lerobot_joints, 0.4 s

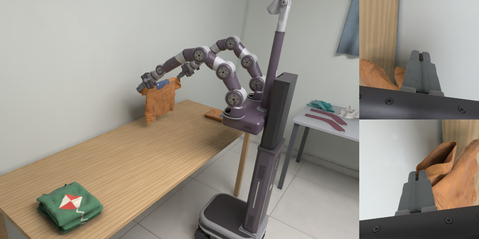R joints -4 33 7 91 -1 4 -82, 664 -143 348, 71 5 -70, -70 6 -71, 2. L joints 10 30 23 72 0 10 -101, 683 295 346, 70 12 -70, 71 -9 70, 4. Torso joints 780. Base. Camera -460 1616 920, 48 -78 -41, -83 -55 7
{"right_j1.pos": -4.4, "right_j2.pos": 32.9, "right_j3.pos": 6.8, "right_j4.pos": 91.0, "right_j5.pos": -1.2, "right_j6.pos": 3.6, "right_j7.pos": -82.3, "right_grip.pos": 2, "left_j1.pos": 9.7, "left_j2.pos": 29.8, "left_j3.pos": 23.0, "left_j4.pos": 71.8, "left_j5.pos": -0.3, "left_j6.pos": 9.7, "left_j7.pos": -101.4, "left_grip.pos": 4, "t1.pos": 779.6, "forward.pos": 0.0, "left.pos": 0.0, "turn_left.pos": 0.0}

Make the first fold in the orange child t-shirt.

{"right_j1.pos": -4.2, "right_j2.pos": 34.2, "right_j3.pos": 7.8, "right_j4.pos": 91.2, "right_j5.pos": -0.9, "right_j6.pos": 0.6, "right_j7.pos": -82.9, "right_grip.pos": 0, "left_j1.pos": 9.7, "left_j2.pos": 31.2, "left_j3.pos": 23.9, "left_j4.pos": 71.6, "left_j5.pos": -0.3, "left_j6.pos": 7.2, "left_j7.pos": -101.3, "left_grip.pos": 1, "t1.pos": 779.6, "forward.pos": 0.0, "left.pos": 0.0, "turn_left.pos": 0.0}
